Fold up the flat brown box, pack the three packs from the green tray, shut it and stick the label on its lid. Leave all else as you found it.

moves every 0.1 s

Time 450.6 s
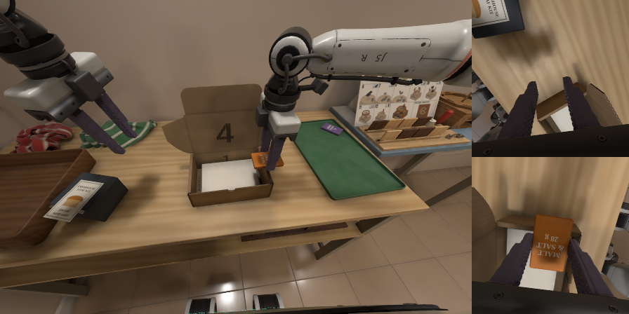C545 R519581329500600503511503401054e590509295 L433561325507599515523484596039e375508264 E497546

R448504496500499501500
R448503495
R449503495501499500500e454498509
R450503496e454499506
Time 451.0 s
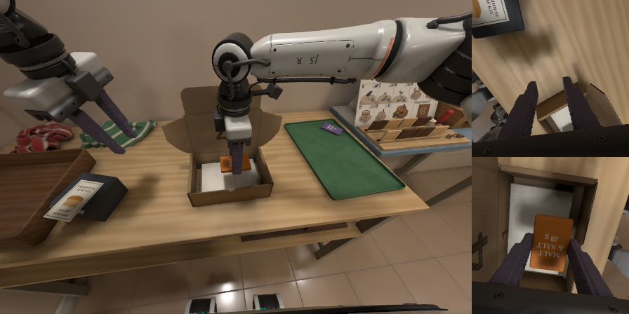C545 R496583327500600503512503401054e570509301 L433561325507599515523484596039e375508264 E497546

R454503497e458501503
R466503497
R479502498
R490500499
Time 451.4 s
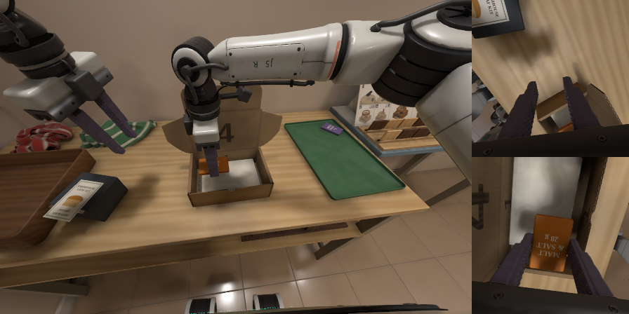C545 R483584326500600503512503401054e555510302 L433560325507599515523484596039e375508264 E497546

R497500500500499501500
hold
hold
R500507500
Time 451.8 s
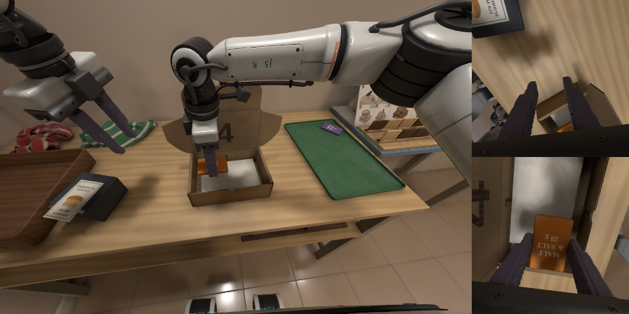C545 R483584326499600503513503401054e555510302 L433560326507599515523484596039e375508264 E497546

R500516500
R500525500
R500530500
R500529499
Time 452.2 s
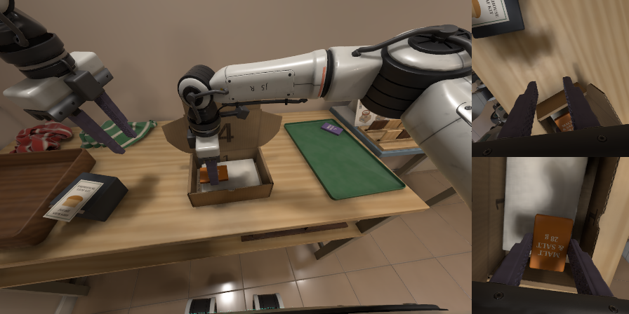C545 R483596326500600503513503401054e555515303 L433560325507599515523484596039e375508264 E497546

R500524500
R500517500
R500512500
R501506500
